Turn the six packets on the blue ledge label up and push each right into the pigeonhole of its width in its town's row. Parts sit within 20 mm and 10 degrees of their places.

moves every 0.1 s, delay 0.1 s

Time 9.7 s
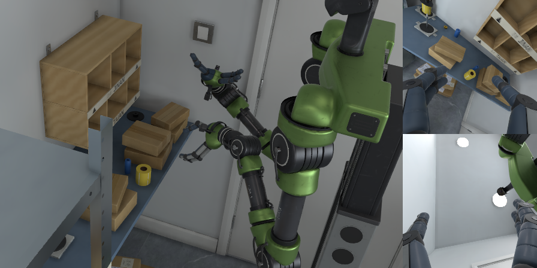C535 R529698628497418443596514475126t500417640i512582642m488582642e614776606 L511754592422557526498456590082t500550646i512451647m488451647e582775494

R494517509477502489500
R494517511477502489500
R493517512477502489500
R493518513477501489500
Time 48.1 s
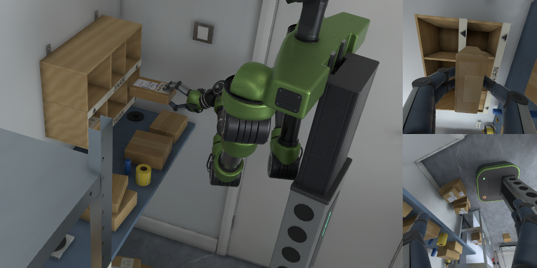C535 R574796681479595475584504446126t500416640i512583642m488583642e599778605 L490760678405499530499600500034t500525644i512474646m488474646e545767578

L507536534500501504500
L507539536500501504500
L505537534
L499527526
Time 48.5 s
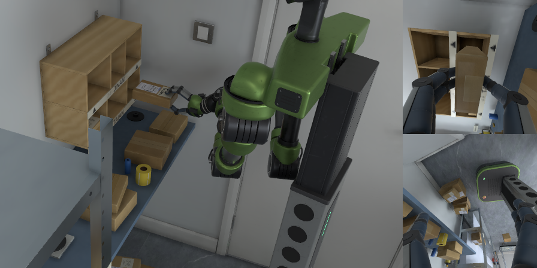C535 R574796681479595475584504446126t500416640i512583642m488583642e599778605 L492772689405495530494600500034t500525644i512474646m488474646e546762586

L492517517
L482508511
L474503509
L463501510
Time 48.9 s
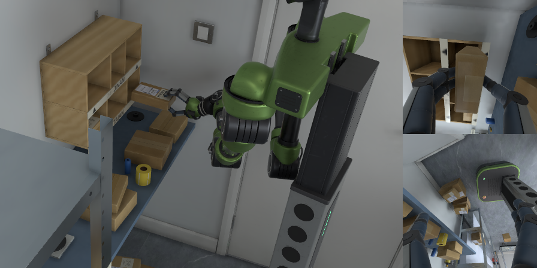C535 R574796681479595475584504446126t500416640i512583642m488583642e599777605 L487777695405494531494600500034t500525644i512474646m488474646e544758591

L455501511
L449500513
L447501513
L451502512
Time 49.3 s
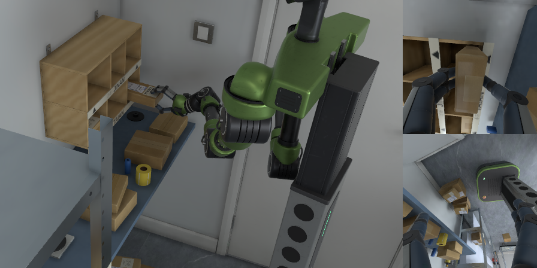C535 R574796681479595475584504446126t500416640i512583642m488583642e599777605 L472777700405495531494600500034t500525644i512474646m488474646e537751597

L457504510
L470505507
L482505504
L492503501
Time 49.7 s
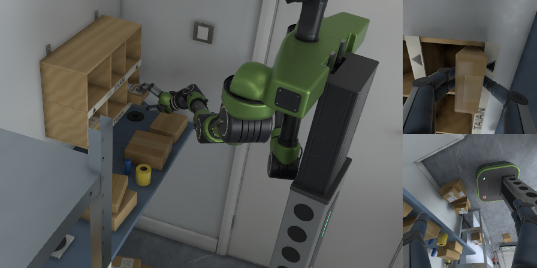C535 R574796681479595475584504446126t500416640i512583642m488583642e599777605 L460779703405495531494600500034t500525644i512474646m488474646e531742604

hold
L499500498i500526490m500525491
hold
L499500498500500500500
hold
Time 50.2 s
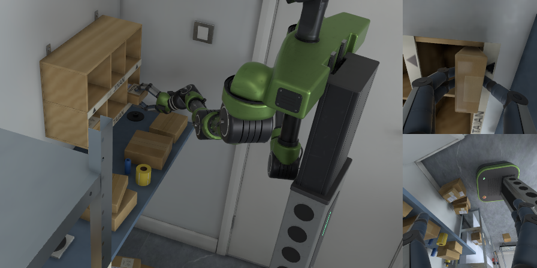C535 R574796681479595475584505446126t500416640i512583642m488583642e599777605 L460779704405495531495600501034t500524644i512474646m488474646e531741605

hold
L500500498t500487496i500514496m500513496
L501500498t500501500i500501500m500501500
L502500497t500501500i500499500m500499500
L506499496499500499500t500503500i500498500m500498500
L517498494499500496500t500503500i500497500m500497500
L529498490498499493500t500509501i500493500m500493500
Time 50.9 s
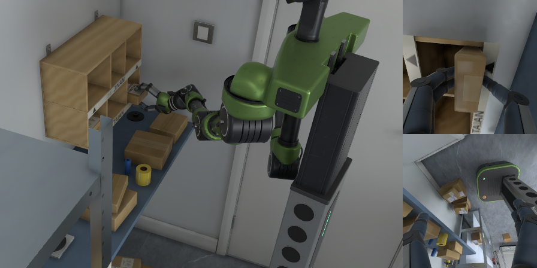C535 R574796681479595475584504446126t500416640i512583642m488583642e599778605 L460780703405495531495600500040t500527644i512471647m488471646e532744603

L540499487498499490500t500509501i500491500m500492500
L544501486497499488500t500508501i500494500m500494500
L538507488497499488500m500497500
L525514491497499490500
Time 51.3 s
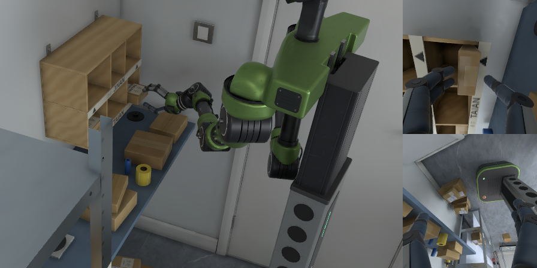C535 R574796681479595475584504446126t500416640i512583642m488583642e599777605 L472780699405507531507600497056t500536645i512463647m488464646e537751597

L505517497498499492500
L487517502499499494500
L470511507
L460505509
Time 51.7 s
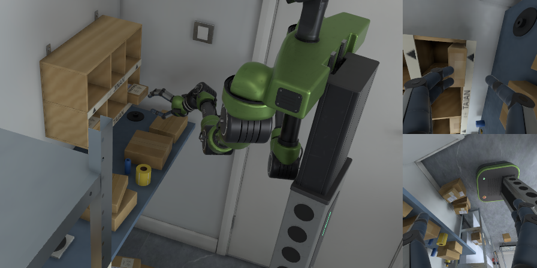C535 R574796681479595475584504446126t500416640i512583642m488583642e599778605 L474786699406516529515599495058t500537645i512463647m488463646e536749599

L459501509
L464499508
L474499506
L483499503
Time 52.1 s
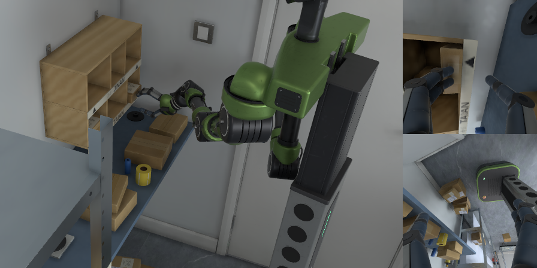C535 R574796681479595475584504446126t500416640i512583642m488583642e599777605 L461787703406517529516599495058t500537645i512463647m488463646e529739606

hold
hold
hold
L499498499
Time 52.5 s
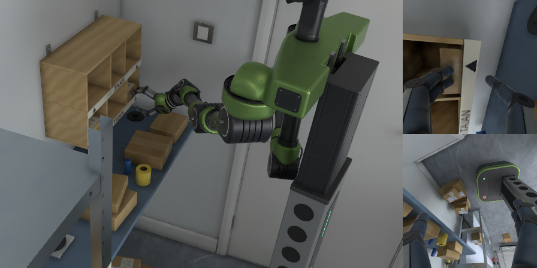C535 R574796681479595475584505446126t500416640i512583642m488583642e599777605 L458787704406517529516599495058t500537645i512463646m488463646e528737607

hold
hold
R494501504503500500500 L505498497t500509500i500491500m500490500
R485503510505498501500 L512497495t500513500i500484500m500484500
R472505519509497501500 L520496491501500498500m500486500
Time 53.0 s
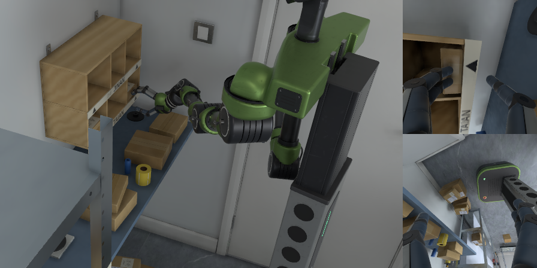C535 R573797682479595477584506447126t500416640i512583642m488583642e600778606 L459787703406517529516599495072t500544646i512456647m488456647e528738606

R460508527513495502500 L525496486504499497500i500494500m500494500
R449510531516495501500 L523496480508498495500
R442513533518494500500 L518497474511497492500m500501500
R437514532520495498500 L509499470515496489500i500501500
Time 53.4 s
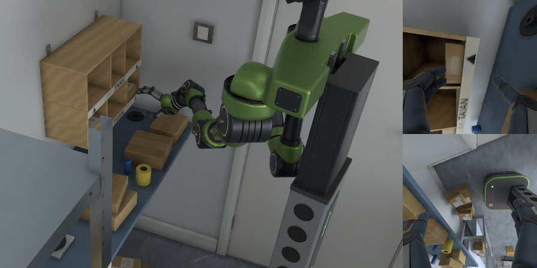C535 R558800693480598490587513453126t500416640i512583642m488583642e603779611 L467786698406521529522598502084t500550645i512449647m488449647e532751597

R435515530521496496500 L501501468517495487500i500501500
R433514528522497494500 L495503468519495485500
R432513526522497492500 L494504469519496484500
R430512523522497490500 L494504471518496483500
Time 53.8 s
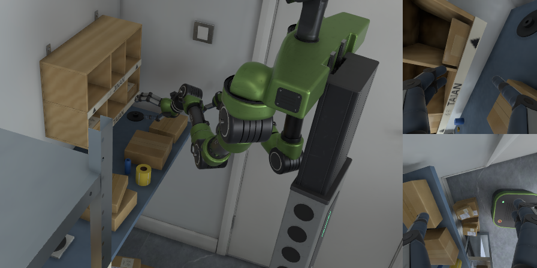C535 R537806704488599512590516460126t500416640i512583642m488583642e604780620 L466787688409531529538590522083t500550645i512450647m488450647e532761585

R428510521522497489500 L495503472518497482500
R427507518521498487500 L496501473517497481500
R426504517520498486500 L497500473517498481500
R427501515519498485500 L498498474516498481500
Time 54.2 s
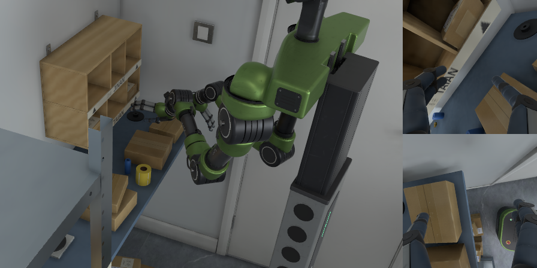C535 R515809713502594533593510465126t500416640i512583642m488583642e593780633 L464788680417544533555574539083t500550645i512450647m488450647e530767574

R432499513518498486500 L499497475516498480500
R444498509514499488500 L501495476516498480500
R459497506510499491500 L503493476515499480500
R476497503506499495500 L505492478514499481500
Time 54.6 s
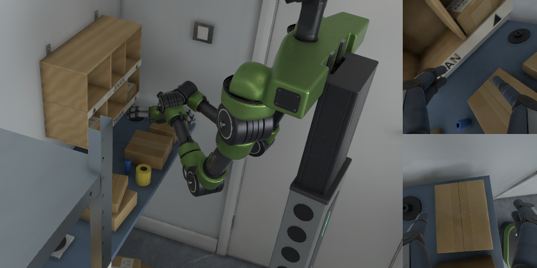C535 R496809717516586548595500467126t500416640i512583642m488583642e576776641 L464788672428556540568552551083t500550645i512450647m488450647e529771566

L505491481512499483500
L505493485510499487500
L503494489507500491500
L502497493504500494500
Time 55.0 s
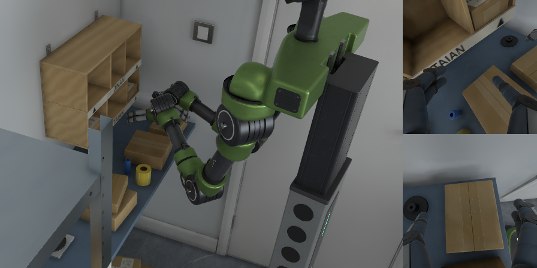C535 R493809718517585550595499468126t500416640i512583642m488583642e574775642 L466786667437562546575533557083t500550645i512450647m488450647e529773560

L501498496
L501499498501500499500
L501499499
hold
hold
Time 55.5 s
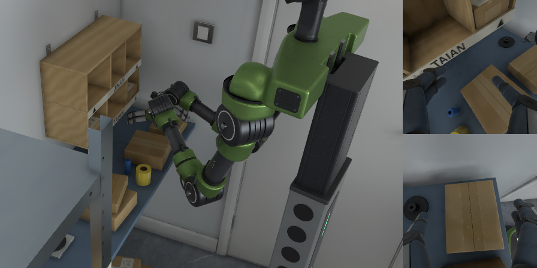C535 R493809718517585550595499468126t500416640i512583642m488583642e574775642 L466785666439563548576530557083t500550645i512450647m488450647e529773560

R502504500t500502501i500497502m500496502 L503497497502500498500
R502510502t500512505i500489505m500488505 L505495494504500495500
R504519506t500503502i500496502m500495502 L508490488507499490500
R504525508t500512505i500489504m500489504 L512485484510499486500
R505528509t500499500i500501500m500502500 L515482481512499482500
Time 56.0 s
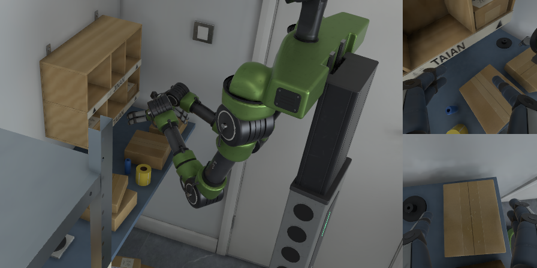C535 R493813719517585550595499468126t500423644i512576645m488575645e575775642 L468783664443565550578522559083t500550645i512450647m488450647e529774557

R504527509500499500500t500497499i500503499m500504499 L516481481512499482500
R504521507 L514483484511500484500
R503514505 L511486488508500488500
R502507502 L506491492505500493500
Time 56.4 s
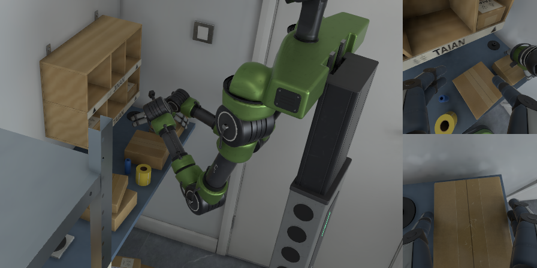C535 R495821722517585550595499469126t500421643i512578645m488577645e575775642 L472778659456568558579499561083t500550645i512450647m488450647e530776552

hold
hold
L501499499
hold
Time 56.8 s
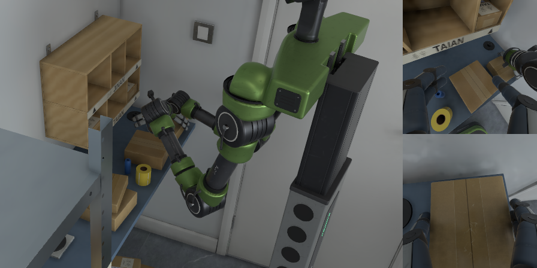C535 R495822723517585550595499469126t500420643i512578644m488578644e575775643 L473776658459568560579494561083t500550645i512450647m488450647e530776551

hold
Rt500502501m500499500
hold
L501500500
hold
hold
Rt500503501
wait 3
Rt500499499i500491502m500501499
Rt500498499i500488502m500501500
Rt500498499
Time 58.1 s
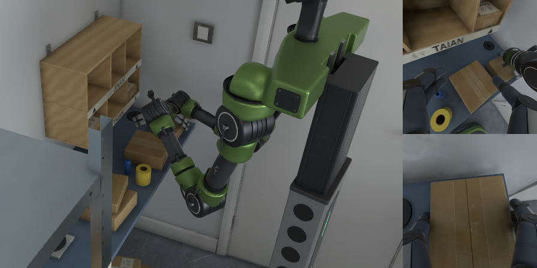C535 R495823723517585550595499469126t500420642i512574646m488579644e575775643 L474777658459568560579494561083t500550645i512450647m488450647e530776551

Rt500497499i500494501m500501500
Rt500504502i500496502m500495502
Rt500518506i500486503m500485505
Rt500531509i500476504m500475507
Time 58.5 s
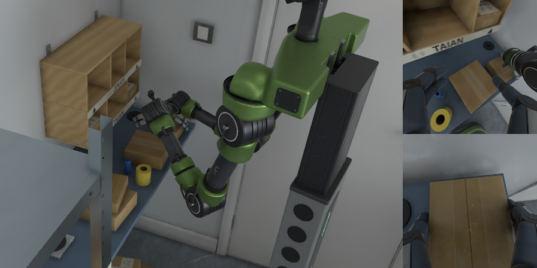C535 R495823723517585550595499469126t500421643i512567647m488576645e575775642 L474777658459568560579494561083t500550645i512450647m488450647e530776551

Rt500533508i500471503m500475506
R501497500t500536508i500464501m500470506 L503497499501500498500
R501492500t500538509i500462500m500472506 L508493500503499495500
R501483499499500501500 L515487500505499491500
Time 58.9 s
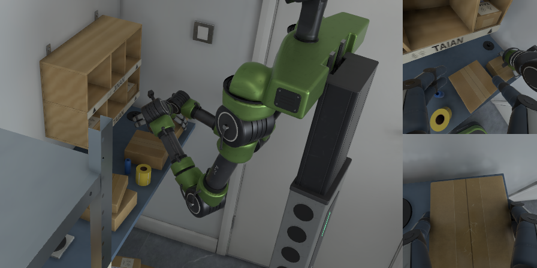C535 R495822723517585550595499469126t500424644i512566646m488570646e575775643 L474776658460569561579492561083t500550645i512450647m488450647e530776551

R501471498498499504500m500475505 L523481500508499486500
R501464496495498508500 L529474500511499482500
R502464494491497513500 L534470502513499480500
R502467491488497516500 L533469504513499482500
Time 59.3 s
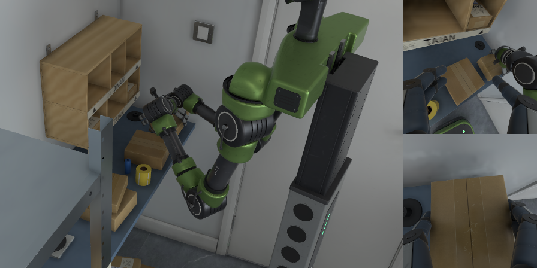C535 R495813722510588546595505470126t500425644i512567646m488570646e577776642 L483769659472568567574472560083t500550645i512450647m488450647e532777550

R502472487486496518500t500537508i500461501 L529473505511500485500
R500474484485496520500 L520480504508500490500
R498476480485496520500 L512487502
R496477476485496521500
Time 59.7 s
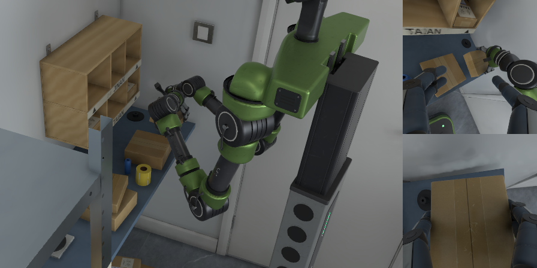C535 R494805717488594532594521473126t500425644i512567646m488570646e582777641 L490762660480565573569456557083t500550645i512450647m488450647e533777549

R495477473485496521500
R494476470484496521500t500536508i500460501 L501499499
R494476469484496521500
R493475466485496521500
